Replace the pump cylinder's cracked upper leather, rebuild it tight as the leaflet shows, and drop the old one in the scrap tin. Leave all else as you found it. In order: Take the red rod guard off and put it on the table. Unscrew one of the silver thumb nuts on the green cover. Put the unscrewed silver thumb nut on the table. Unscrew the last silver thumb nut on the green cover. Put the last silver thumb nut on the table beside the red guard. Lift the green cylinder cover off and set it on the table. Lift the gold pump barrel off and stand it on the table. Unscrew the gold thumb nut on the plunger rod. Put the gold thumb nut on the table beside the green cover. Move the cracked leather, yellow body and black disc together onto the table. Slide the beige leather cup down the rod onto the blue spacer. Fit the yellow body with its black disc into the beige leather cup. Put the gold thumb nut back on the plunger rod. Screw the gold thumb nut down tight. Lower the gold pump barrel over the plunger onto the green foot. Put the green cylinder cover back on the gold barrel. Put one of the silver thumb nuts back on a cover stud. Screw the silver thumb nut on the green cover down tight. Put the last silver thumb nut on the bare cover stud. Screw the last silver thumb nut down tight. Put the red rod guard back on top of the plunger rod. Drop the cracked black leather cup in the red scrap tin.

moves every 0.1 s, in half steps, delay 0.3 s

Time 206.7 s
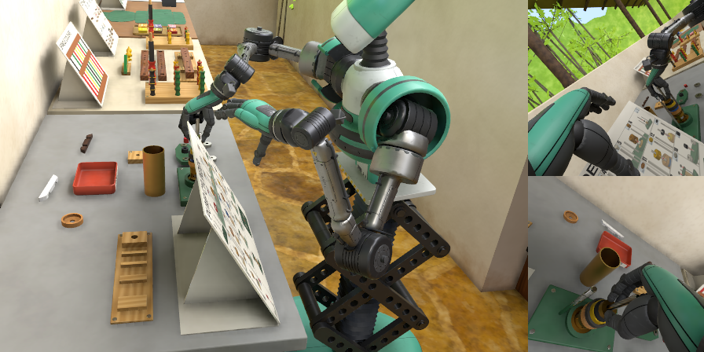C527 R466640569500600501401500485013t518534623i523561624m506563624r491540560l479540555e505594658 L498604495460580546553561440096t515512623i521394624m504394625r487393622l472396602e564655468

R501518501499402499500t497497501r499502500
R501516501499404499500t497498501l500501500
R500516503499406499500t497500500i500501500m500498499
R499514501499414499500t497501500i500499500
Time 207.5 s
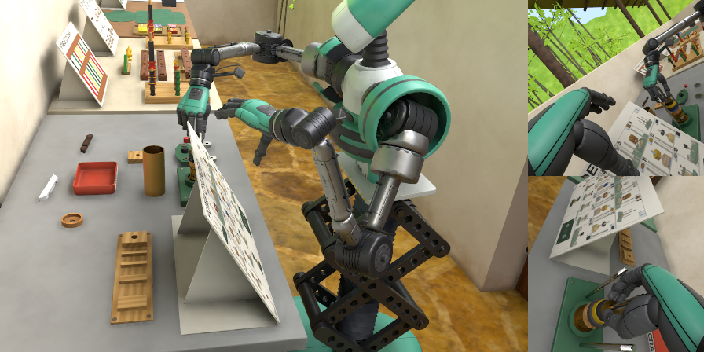C527 R466640569500600500488500401015t520534623i523564625m506565624r490542558l478541553e510598665 L498605495460580546553560440096t515512623i521394624m504394625r487393622l472396602e564655468

R499496501i500499500
R499492501t497504499i500501500m500496499r500501499
Rt497501500i500502500m500497499
Rt498498500i500503500m500498499r500500501
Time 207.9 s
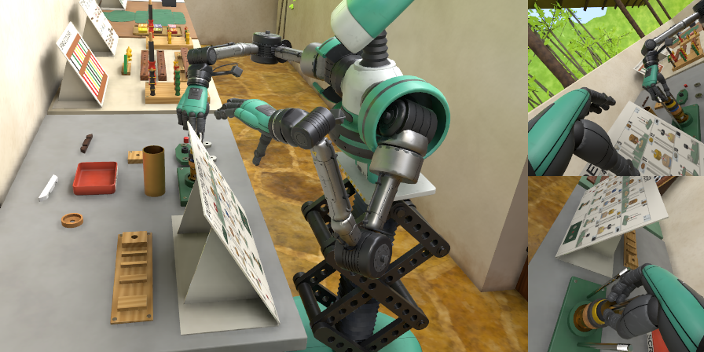C527 R466640569500600500490501401014t518534623i523561624m506565625r490543557l478542551e510598665 L497605495460580546553560440096t515512623i521394624m504394625r487393622l472396602e564654468

R501498499t499491502i501503501m500503501r500497509l501497508
Rt499493502r500497509
hold
Rt500498500i500501500
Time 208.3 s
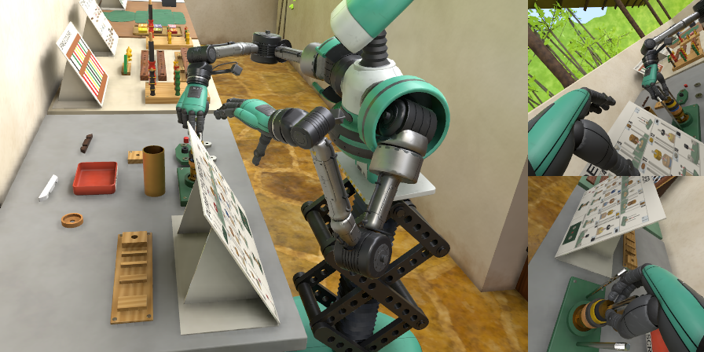C527 R466639569500600500490500400016t516533623i523564624m506564624r490542559l478541553e510598665 L497604495460580546553560440096t515512623i521394624m504394625r487393622l472396602e564654468

Rt500495500i500505500m500505500r500500501
Rr500500501
hold
hold
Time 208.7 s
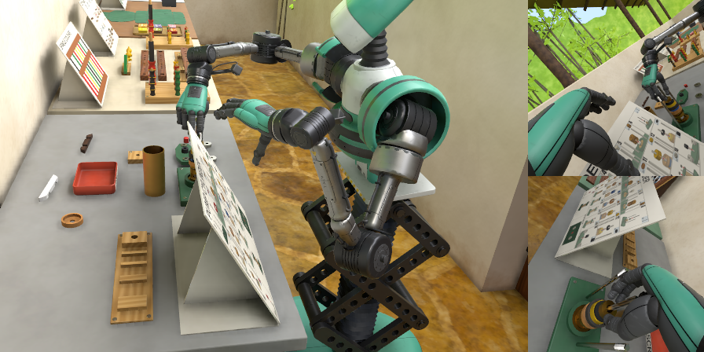C527 R466639569500600500490500400024t515527624i524566625m506566625r490540565l478539559e510598665 L497605495460580546553560440096t515512623i521394624m504394625r487393622l472396602e564654468

R500498500
R497494500e500492500
R497494500500526500500e509486511
R500498500500566500500
R501500501500590500500
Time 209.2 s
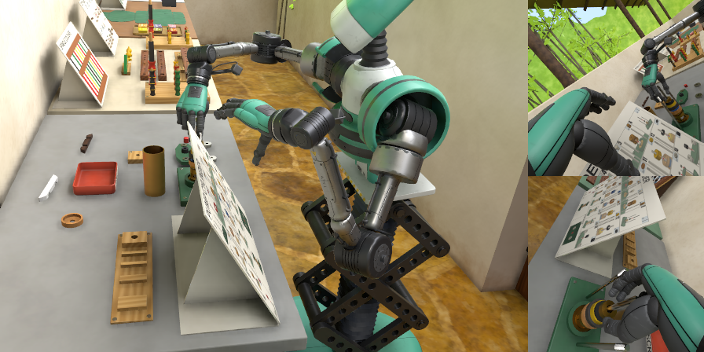C527 R466639569500600500490500400031t515524624i524570625m506570625r490540566l478539559e510597665 L497605495460580546553560440096t515512623i521394624m504394625r487393622l472396602e564654468

R503498500500596500500
R500500500500598500500
R499500499501600501500
R499500499501602501500e460480449
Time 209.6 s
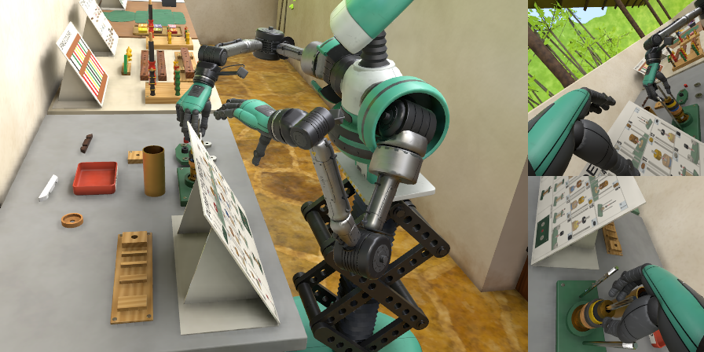C527 R466638569501600500444501417031t515524624i524570625m506570625r490540566l478539559e513594667 L497605495460580546553560440096t515512623i521394624m504394625r487393622l472396602e564655468

R499498499501604501500
R500498500501584501500
R500500500501544501500
hold
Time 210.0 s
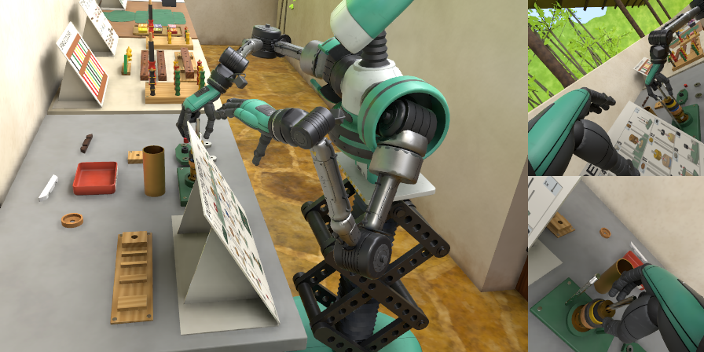C527 R466638569501600499403500477031t515524624i524570625m506570625r490540566l478539559e505591658 L497605495460580545553560440096t515512623i521394624m504394625r487393622l472396602e564654468

R501500501
hold
hold
Rt500498500i500502500m500502500
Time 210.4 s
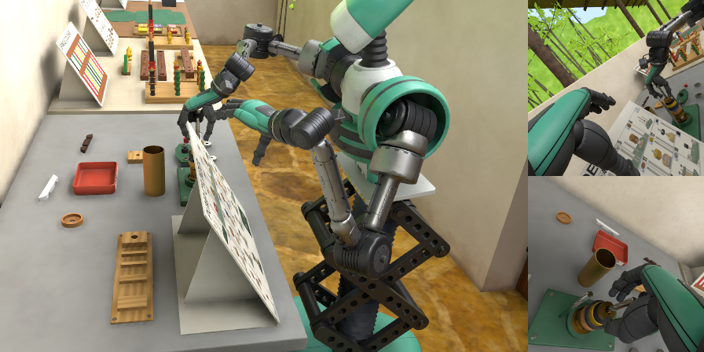C527 R466638569500600499400500507031t515524624i524570625m506570625r490540566l478539559e502591654 L497605495460580546553560440096t515512623i521394624m504394625r487393622l472396602e564655468

Rt500497500i500503500m500503500
hold
hold
hold
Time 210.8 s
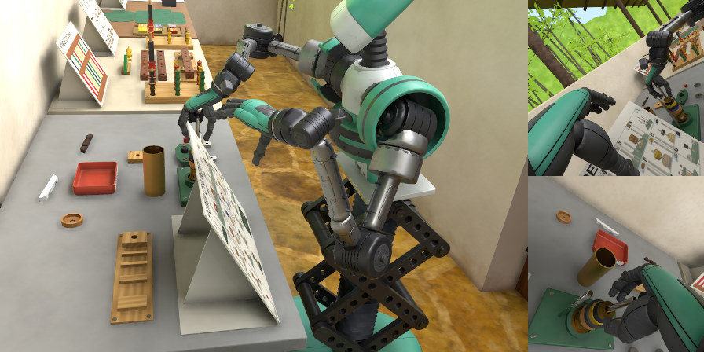C527 R466638569500600500400500506033t515523624i524571625m506571625r490540566l478539559e502591654 L497605495460580546553560440096t515512623i521394624m504394625r487393622l472396602e564655468

R500506500
R501516501
R501520501
R501520501
R501522501
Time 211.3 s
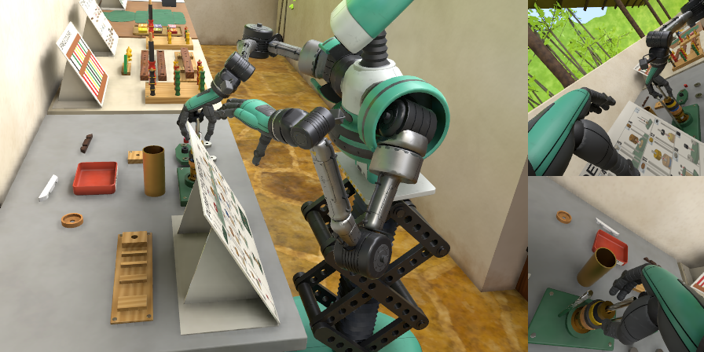C527 R466639569500600500400500506037t515521624i524573625m506573625r490540566l478539559e502591654 L497605495460580546553560440096t515512623i521394624m504394625r487393622l472396602e564655468

hold
hold
Rt500506500i500496500m500496500
hold
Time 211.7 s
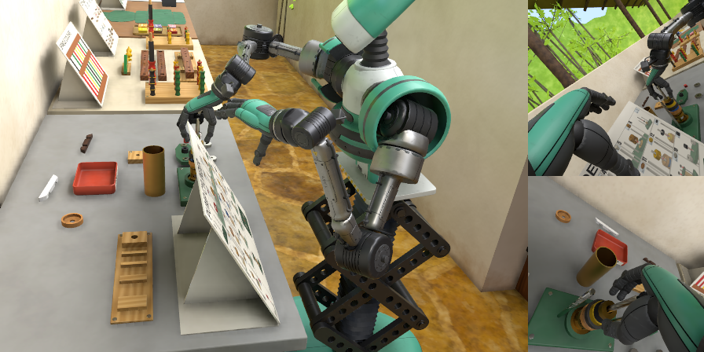C527 R466640569498600501400498506037t515521624i524573625m506573625r490540566l478539559e502592653 L498605495460580546553561440096t515512623i521394624m504394625r487393622l472396602e564655468

Ri500496500m500496500
Rt500504500i500496500m500496500
Ri500496500m500496500
Rt501500500i500499500m500499500
